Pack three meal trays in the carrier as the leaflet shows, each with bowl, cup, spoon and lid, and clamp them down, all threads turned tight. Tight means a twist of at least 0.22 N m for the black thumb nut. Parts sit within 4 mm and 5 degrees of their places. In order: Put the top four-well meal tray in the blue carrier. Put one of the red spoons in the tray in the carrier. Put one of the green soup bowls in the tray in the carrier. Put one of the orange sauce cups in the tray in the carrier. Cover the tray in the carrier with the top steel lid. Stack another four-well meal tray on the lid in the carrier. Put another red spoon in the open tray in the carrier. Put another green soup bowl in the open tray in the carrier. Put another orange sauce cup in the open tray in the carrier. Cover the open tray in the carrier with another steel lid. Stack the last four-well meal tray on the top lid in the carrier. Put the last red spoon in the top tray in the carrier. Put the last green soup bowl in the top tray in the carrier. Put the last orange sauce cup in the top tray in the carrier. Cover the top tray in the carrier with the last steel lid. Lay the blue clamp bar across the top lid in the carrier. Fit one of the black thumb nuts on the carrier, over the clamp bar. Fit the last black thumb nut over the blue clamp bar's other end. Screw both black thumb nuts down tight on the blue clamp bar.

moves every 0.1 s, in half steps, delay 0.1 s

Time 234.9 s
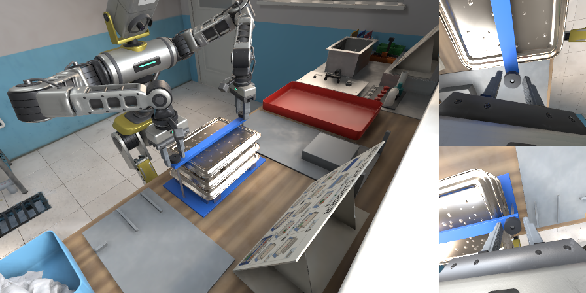C537 R452616390500600500447500415044e381555380 L508616451500600500439500579044e513538519

R500500500500396500500 L500500500500396500500
R500500500500434500500 L500500500500434500500
hold
R500500500
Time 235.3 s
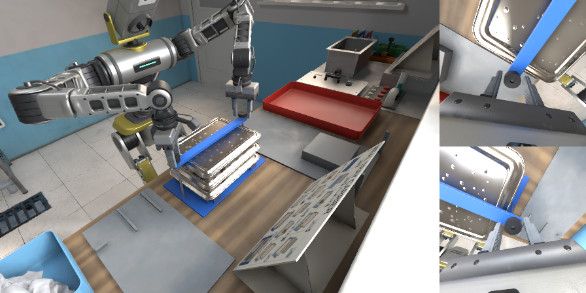C537 R452616390500600500494500400044e381556379 L508616451500600500408500540044e512536519

hold
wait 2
R500500500498500500460 L500500500500500500460
R500500500498500500460 L500500500500500500460
R500500502500500500468 L500500500500500500467
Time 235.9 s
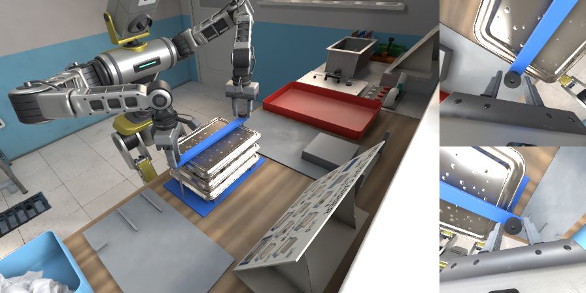C537 R452616390500600500494500400032e381556379 L508616451500600500409500540033e512536519

hold
R500500502500524500500 L500500500500524500500
R500500502500568500500 L500500500500568500500
R500500502500600500500e502490502 L500500500500600500500e511518505
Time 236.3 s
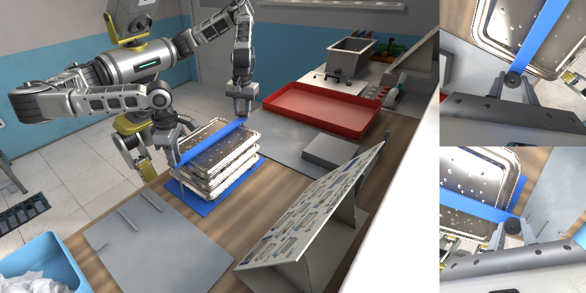C537 R452616390500600500480500402031e381556379 L508616451500600500415500553033e513536519

R500500502500610500500 L500500500500610500500
R500500500500610500500 L500500500500610500500e509516505
R500500500500610500500 L500500500500610500500
R500500500500612500500 L500500500500610500500
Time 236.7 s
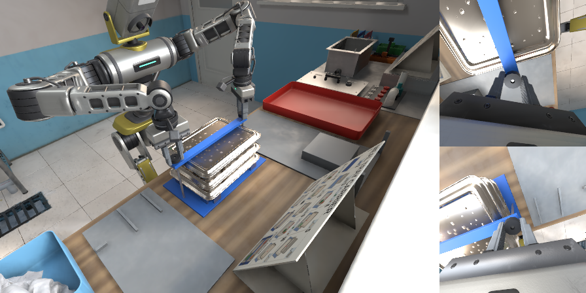C537 R452616390500600500410500456031e381554380 L508616451500600500490500600033e516541520

R500500500500612500500e501488504 L500500500500610500500e506514503
R500500500500610500500 L500500500500610500500
R500500500500610500500 L500500500500612500500
R498498500500612500500 L500500500500612500500e504512500
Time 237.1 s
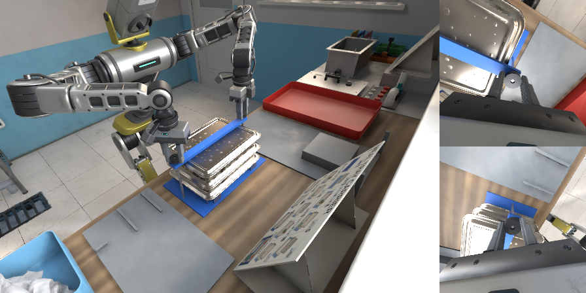C537 R452616390500600500407500537031e381552380 L508616451500600500567500574033e517545521

R498498500500612500500 L500500500500610498500
R498498500500610500500e501484504 L500500500500610498500
R498498500500610500500 L500500500500610500500
R498498502500610500500 L500500500500610500500e504510500
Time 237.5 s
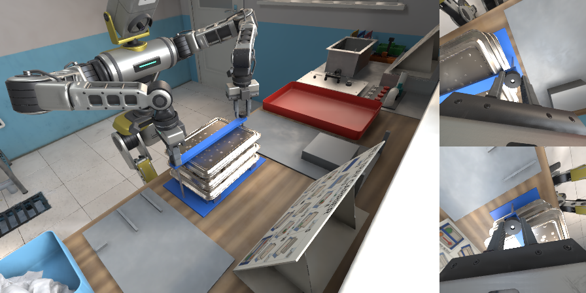C537 R452616390500600500456500590031e381551381 L508616451500600500599500511033e518547522

R498498502500610502500 L500500500500610498500
R498498502500612502500 L500500500500612498500
R498498502500612500500 L498500500500612500500e502510500
R498498502500610500500e503484506 L498500500500610500500
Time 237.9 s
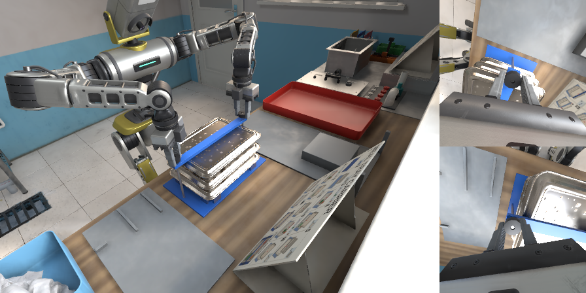C537 R452616390500600500546500589031e381548381 L508616451500600500568501426033e519550522

R498498502500610502500 L498500500500610498500
R498498502500610502500 L498500500500610500500
R498498502500610500500 L498498500500612500500e502508500
R500498502500612502500 L498498500500612500500
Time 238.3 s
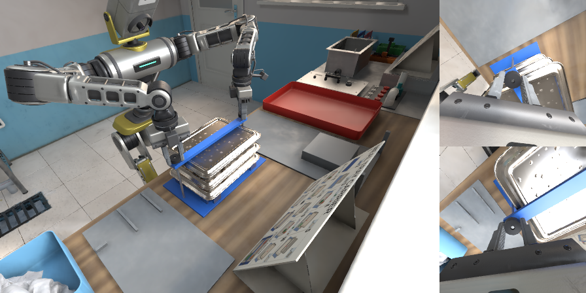C537 R452616390500600500597500526031e382545383 L508616451500600500491500400033e519553522

R500498502500612502500e507480509 L498498500500610500500e502506502
R500498502500610500500 L498498500500610500500
R500498502500610500500 L498498500500610500500e502506502
R500498502500610500500 L498498500500610500500
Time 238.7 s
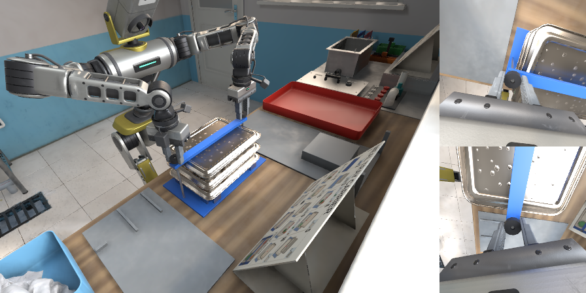C537 R452616390500600500584500446031e383541384 L508616451500600500421500439033e520555522

R500498502500610500500 L498498500500612500500
R500498502500586500500 L498498500500586500500e500502498
R500498502500542500500 L498498500500542500500
hold
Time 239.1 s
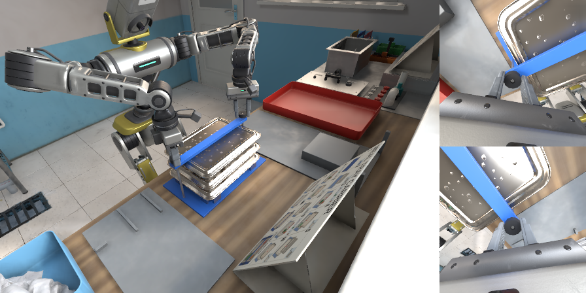C537 R452616390500600500539500408031e383539385 L508616451500600500400500494033e520556522

hold
R500498502500500500513 L500498500500500500511
hold
hold
